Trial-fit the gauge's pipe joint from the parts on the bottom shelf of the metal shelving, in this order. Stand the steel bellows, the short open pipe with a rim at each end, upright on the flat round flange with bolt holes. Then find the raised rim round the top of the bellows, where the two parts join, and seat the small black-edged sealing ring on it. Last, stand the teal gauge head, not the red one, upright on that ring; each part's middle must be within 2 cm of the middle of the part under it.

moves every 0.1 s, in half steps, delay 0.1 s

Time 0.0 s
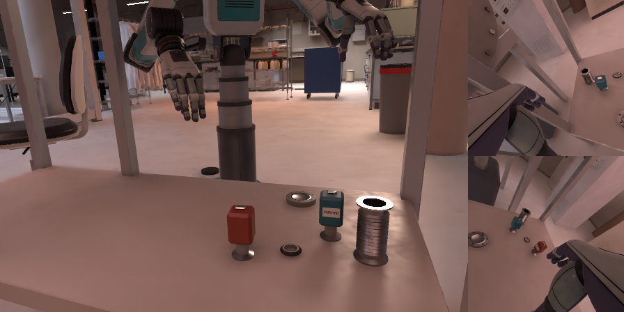C516 R477528430500600500542500409093t515490622i521603619m504605623r487605619l472601598e427492523 L576502451500600500458500591093t515510622i521397619m504395623r487394619l472399598e589479549

hold
R500498500
Ri501500500r500493502l500498501
Ri502500500m501500500r500464501l501481507
Rm502500500r501442485l504457503
Ri502500500m502500500r503438464l509439482
Rr504459461l509450468
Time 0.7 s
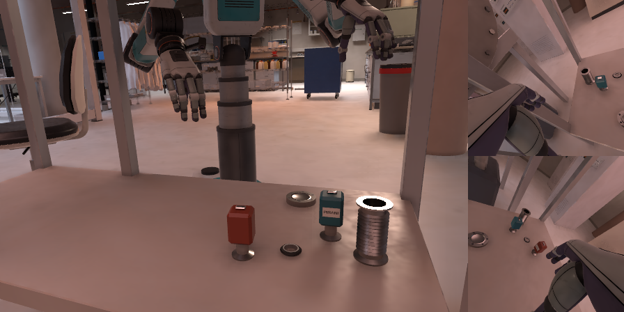C516 R477527430500600500542500409093t515490622i523603619m505605623r487560616l473572605e427492523 L576502451500600500457500591093t515510622i521397619m504395623r487394619l472399598e589479549

Rr503482471l507472470
Rl503492483
L500498502
R516502499t500504500i500497501m500496500r500500497l501500497 L499498516
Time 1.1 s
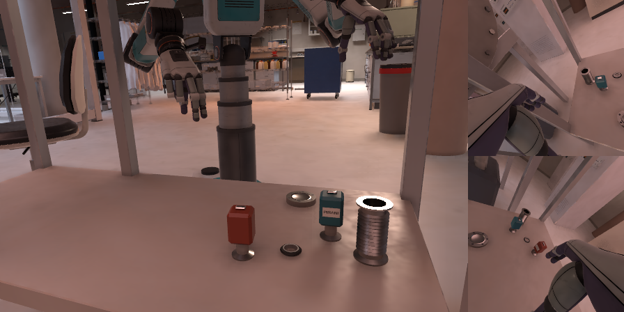C516 R477527430500600500542500409093t515490622i524603619m506605623r491531580l481533573e427492523 L576502451500600500458500591093t515510622i521397619m504395623r487394619l472399598e589479549

R542504495500502500500t500507500i500494502m500493500 L500498539
R565510486500506500500t500510500i500491503m500490500l501500499 L501500553
R578518473500510500500t500511500i500492502m500489500 L502500559
R583526459500512500500t500507500i500491502m500495500 L501500553
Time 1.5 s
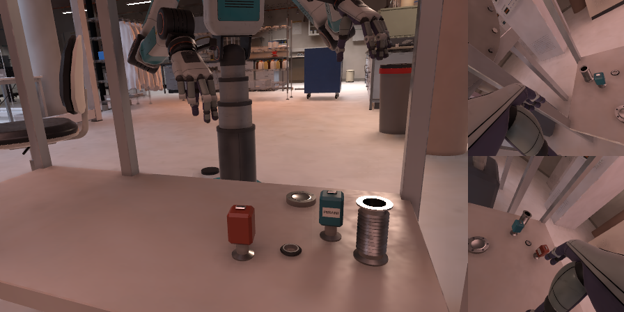C516 R488530428500600500540500408084t515498622i524596621m506597623r491532578l481533571e439494518 L576502460500600500457500590093t515510622i521397619m504395623r487394619l472399598e592483557

R581530450498512500500t500505500i500496501m500495500 L501498543
R578532444498512500500t500503500i500497501m500496500 L502498526
R575534439500512500500t500503500i500496501m500498500r500500499 L500500510
R570532438500512500500t500514500i499490501m500493500r500499496l501499497
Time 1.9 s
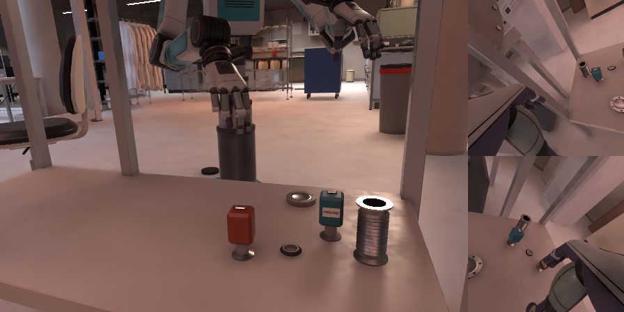C516 R506537416500600501531501405071t515505622i524590623m506590623r491532578l481533571e459491508 L576502467500600500457500590093t515510622i521397619m504395623r487394619l472398598e594484562

R568528438498512500500t500501500i500499500m500499500r500500499l501500500e578454442
R558520447498510498500t500506500i500499500m500495500l501500500e562448444
R544510456498506498500t500494500i500505500m500502500
R525504474r500500501l500500501
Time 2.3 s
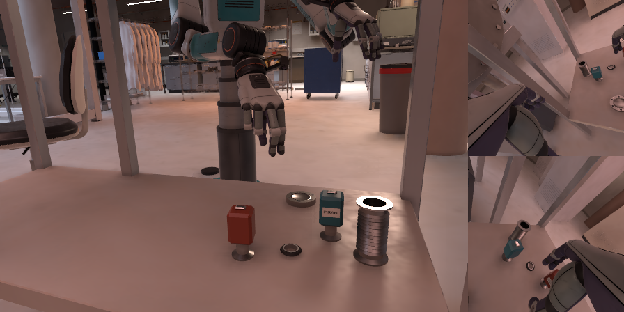C516 R520542403500600501523501403061t515511622i524586623m506586623r491531577l482532570e474480496 L576502467500600500457500590093t515510622i521397619m504395623r487394619l472399598e594484562

R510500492
R500500498
hold
hold
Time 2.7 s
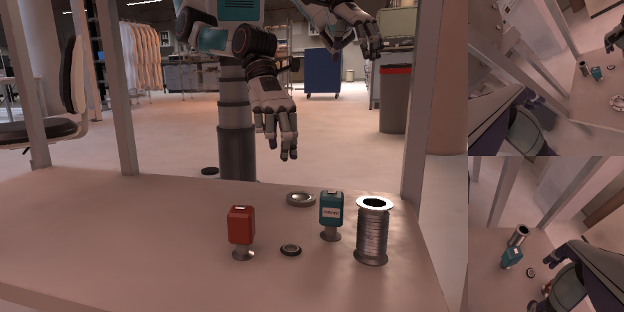C516 R522543401500600500523500403067t515507622i524589623m506589623r491531578l481532570e476478494 L576502467500600500457500591093t515510622i521397619m504395623r487394619l472398598e594484562

Re493498495
Re481494488
Re476490485
Re478486482
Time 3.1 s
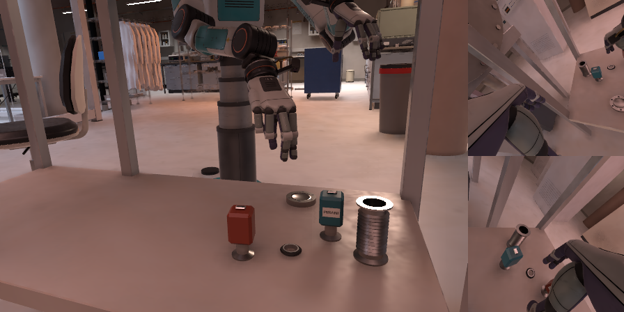C516 R522543401500600500523500403067t515507622i524589623m506589623r491531578l481532571e473477492 L576502467500600500457500591093t515510622i521397619m504395623r487394619l472399598e594484562

Re480484482
Re480482482
Re482482481
Re484480481
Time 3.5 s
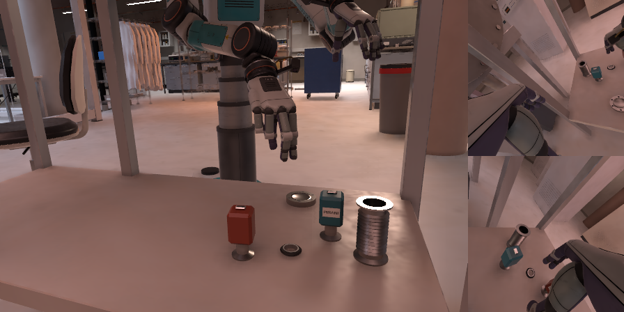C516 R522543401500600500523500403067t515507622i524589623m506589623r491531578l481532571e468473488 L576502467500600500457500591093t515510622i521397619m504395623r487394619l472398598e594484562

Re486480483
Re488480482
hold
hold
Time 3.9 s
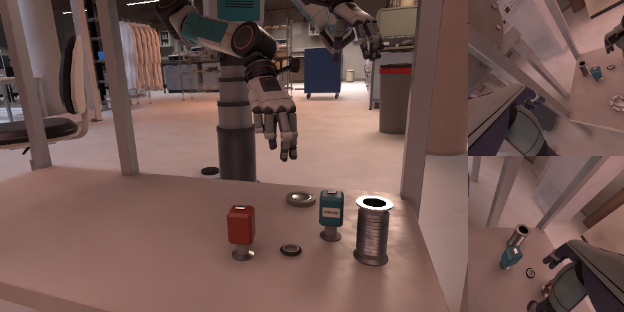C516 R522543401500600500523500403067t515507622i524589623m506589623r491531578l481532571e466470485 L576502467500600500457500591093t515510622i521397619m504395623r487394619l472398598e594484562

hold
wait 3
L500504502
R500496500e491506496 L500508502e496512501
Re486512493 L500512500e493520497
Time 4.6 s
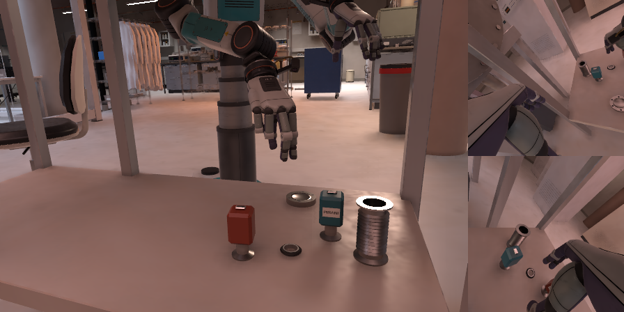C516 R522543401500600500523500403067t515507622i524589623m506589623r491531578l481532571e465470485 L576503468500600500457500591093t515510622i521397619m504395623r487394619l472399598e594485562

Re487514495 L498514500e493522497
Re487516495 L498514500e494524499
Re484518493 L500518500e493526497
Re482520494 L500522500e495530497
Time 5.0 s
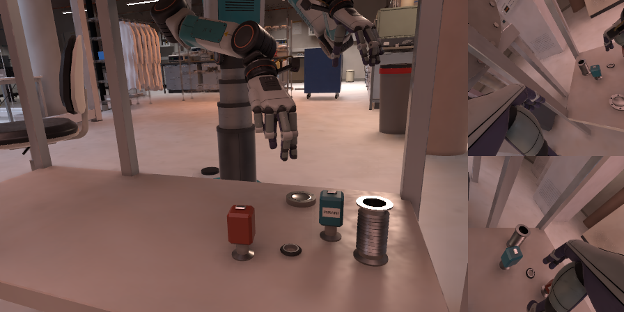C516 R522542401500600500523500403067t515507622i524589623m506589623r491531578l481532571e462474484 L576507468500600500458500591093t515510622i521397619m504395623r487394619l472399598e592491562

Re482524492 L500524502e496532499
Re482526492 L500528502e495536497
R500496500e481526490 L498530500e495538497
Re481528490 L498532500e497540497
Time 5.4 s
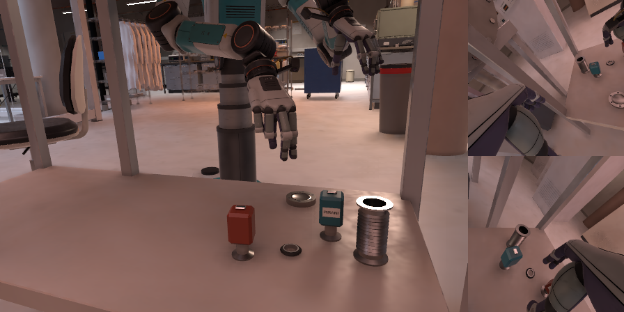C516 R522542401500600500523500403067t515506622i524589623m506589623r491531578l481532571e458480482 L576513468500600500457500590093t515510622i521397619m504395623r487394619l472399598e591499562

Re483530489 L500534500e497542497
Re483530487 L500536500e495546497
Re483530485 L500538500e495548497
R500498502e485532487 L500540502e497548497
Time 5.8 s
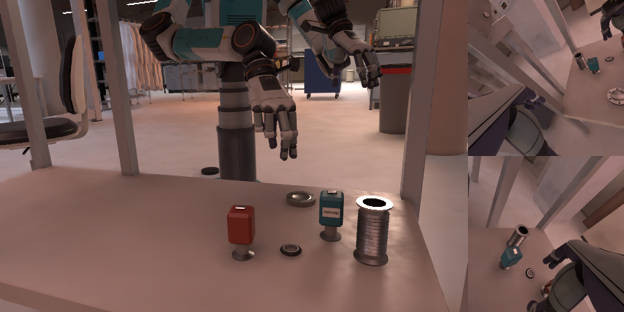C516 R522542401500600500523500403067t515506622i524589623m506589623r491531578l481532571e454487479 L576521468500600500457500591093t515510622i521397619m504395623r487394619l472399598e591509561

Re487532486 L500540502e497548497
Re487532486 L500542500e495548497
Re489532486 L500542500e495548497
Re491532486 L498542500e495548497
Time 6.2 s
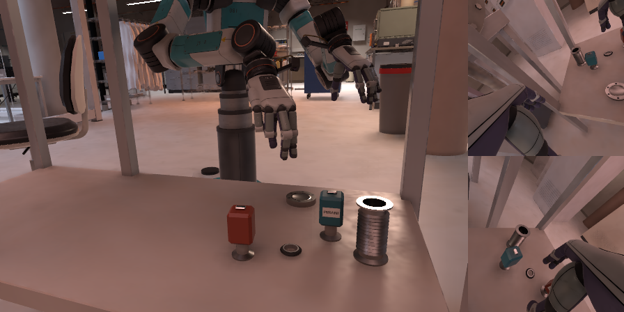C516 R522542401500600500523500403067t515506622i524589623m506589623r491531578l481532571e451494476 L576531468500600500457500590093t515510622i521397619m504395623r487394619l472399598e590520561

Re490530484 L498544500e495548497
Re490530484 L500542500e495548497
Re493530485 L500540502e497548497
Re493530485 L500538502e497548495
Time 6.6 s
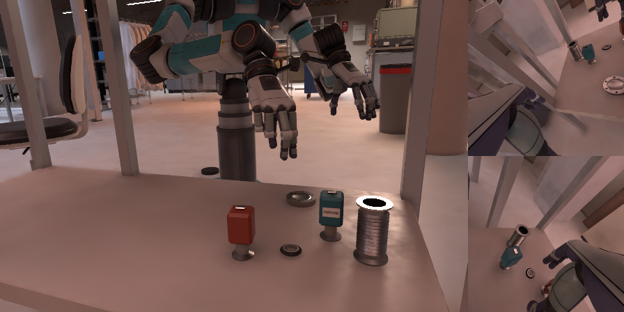C516 R522542401500600500523500403067t515506622i524589623m506589623r491531578l481532571e449501473 L576541468500600500457500591093t515510622i521397619m504395623r487394619l472398598e589531561

Re495532485 L500538500e497548495
Re495530485 L500538500e496548493
Re496530482 L500538500e496548493
Re496530482 L500538500e496548493
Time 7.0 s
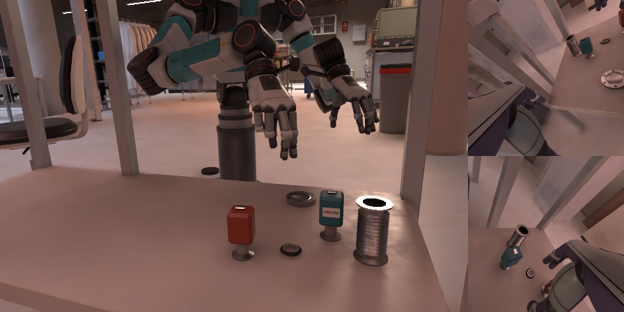C516 R522542401500600500523500403067t515506622i524589623m506589623r491531578l481532571e447508469 L576550468500600500457500590093t515510622i521397619m504395623r487394619l472399598e588542560

Re498532482 L500538500e497548495
Re498530482 L500538502e496548493
Re498530482 L500536502e496548493
R500500500e500530482 L500532500e496548491
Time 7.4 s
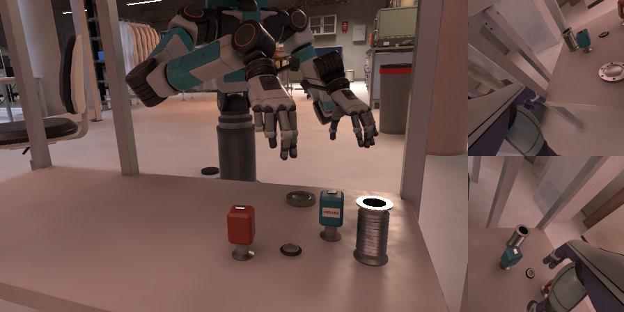C516 R522542401500600500523500403067t515506622i524589623m506589623r491531578l481532571e446515465 L576559468500600500457500590093t515510622i521397619m504395623r487394619l472398598e587553558

Re502530481 L500530500e496546489
Re502528483 L498528500e496542491
Re501522485 L498528500e494536493
Re501518487 L500524500e495532495
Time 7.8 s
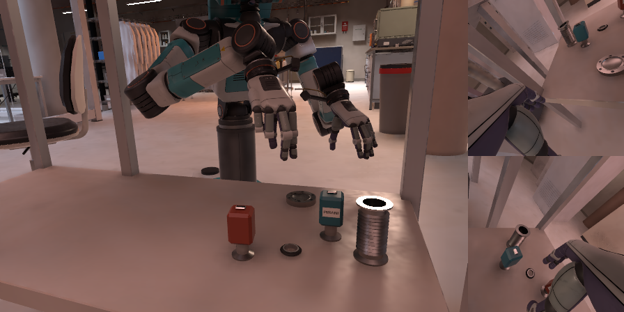C516 R522542401500600500523500403067t515506622i524589623m506589623r491531578l481532571e447521462 L576566468500600500457500590093t515510622i521397619m504395623r487394619l472399598e586563557

R498500500e502518489 L500522500e493528497
R500502502e502516491 L500520502e493524497
Re502512491 L500516502e494520499
R500502500 L500512500e493518497
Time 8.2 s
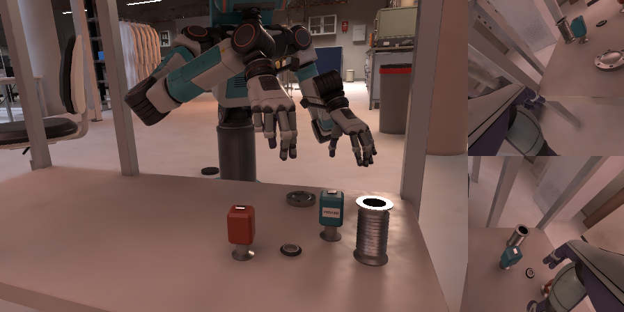C516 R522542401500600500523500403067t515506622i524589623m506589623r491531578l481532571e447524459 L576570468500600500457500591093t515510622i521397619m504395623r487394619l472399598e585568556

L500510500e493514497
L500508500e492510500
Le492506500
hold
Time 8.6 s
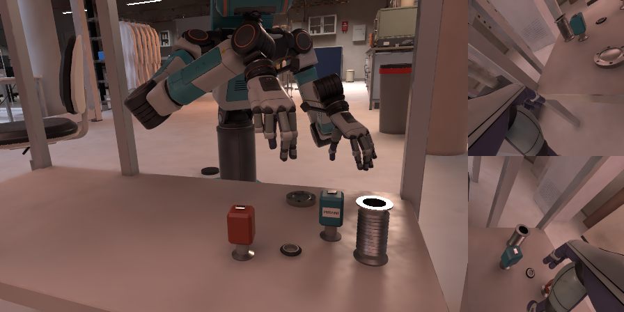C516 R522542401500600500523500403067t515506622i524589623m506589623r491531578l481532571e447526459 L576572467500600500457500591093t515510622i521397619m504395623r487394619l472399598e583571556

hold
hold
R519504486500504500500
R542506466500508500500
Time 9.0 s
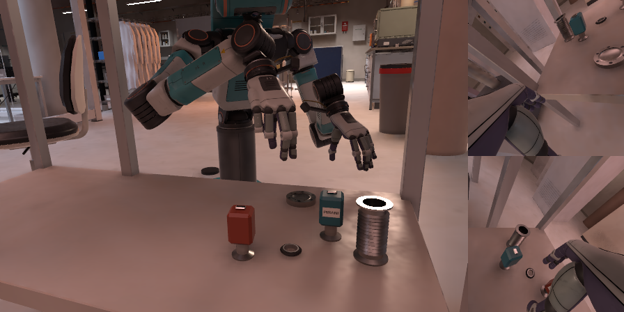C516 R523543399500600500522500402067t515506622i524589623m506589623r491531578l481532571e449526458 L576572468500600500457500590093t515510622i521397619m504395623r487394619l472398598e583571556

R560510454500514502500
R570512444500520500500
R577516440498522500500
R577516438498524500500
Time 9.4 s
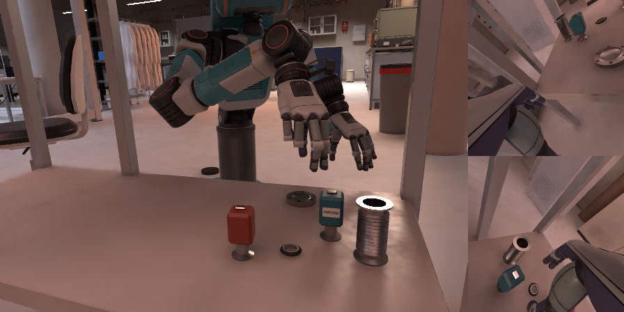C516 R538546387500600501508501400067t515506622i524589623m506589623r491531578l481532571e470523454 L576572467500600500457500590093t515510622i521397619m504395623r487394619l472399598e583571556

R575514439498524500500
R570512444498522500500
R556510455498514500500
R542504466498508498500
